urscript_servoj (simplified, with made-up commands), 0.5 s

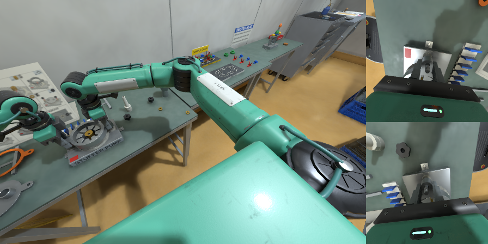R joints 91 2 -92 74 91 -88 -26, 608 105 74, 0 -1 -100, -99 -14 0, 28. L joints 88 51 -88 104 -92 90 151, 584 267 74, 0 0 -100, 99 14 0, 28. Torso joints 576. Base. Camera 125 -34 522, 56 -31 -77, -48 -88 0
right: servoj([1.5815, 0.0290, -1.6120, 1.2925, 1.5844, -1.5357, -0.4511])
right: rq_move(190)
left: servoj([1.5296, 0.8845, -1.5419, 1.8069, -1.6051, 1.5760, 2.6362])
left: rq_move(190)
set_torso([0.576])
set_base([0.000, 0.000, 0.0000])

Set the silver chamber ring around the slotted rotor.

right: servoj([1.5653, 0.0323, -1.6193, 1.2986, 1.5659, -1.5205, -0.4474])
right: rq_move(255)
left: servoj([1.5118, 0.8830, -1.5481, 1.8047, -1.6172, 1.5620, 2.6364])
left: rq_move(254)
set_base([0.000, 0.000, 0.0001])
